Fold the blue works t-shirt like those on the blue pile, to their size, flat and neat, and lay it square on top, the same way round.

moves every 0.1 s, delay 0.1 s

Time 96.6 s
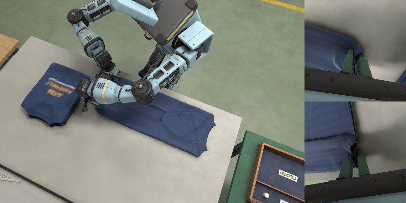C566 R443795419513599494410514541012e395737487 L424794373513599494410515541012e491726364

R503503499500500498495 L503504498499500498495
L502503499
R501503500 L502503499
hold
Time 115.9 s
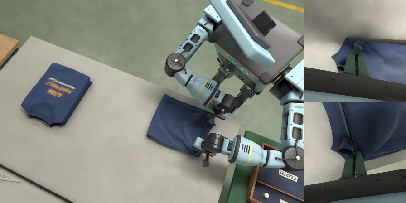C566 R581788356484598507410483541004e530725400 L562789308484599507410483541004e645727286

R502501499499500497508 L502502499499500497508
R503499499497500494513 L503500498497500494510
R504498498498500495500 L504498498
R505498498499500498515 L505498498499500498511
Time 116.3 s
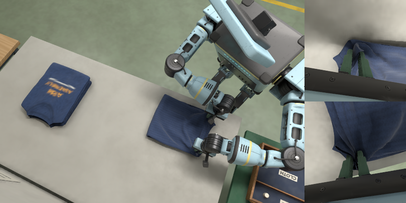C566 R582789355488599505410487541018e529726401 L563789307488599505410487541022e643727287

R508498497 L507498497
R508498497500500500512 L507497497500500500512
R507497497 L507497497
R507495497500500500507 L507496497500500500508
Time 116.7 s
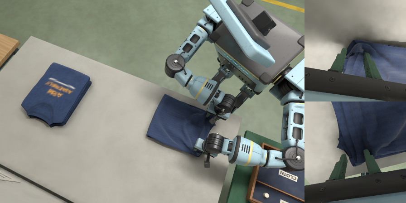C566 R585788354490599505410489541045e530726400 L566788306490599504410489541044e645726286

R505493497 L506493497
R503490498e502491498 L503490498
R499487500 L500487500
R497486501 L497485502
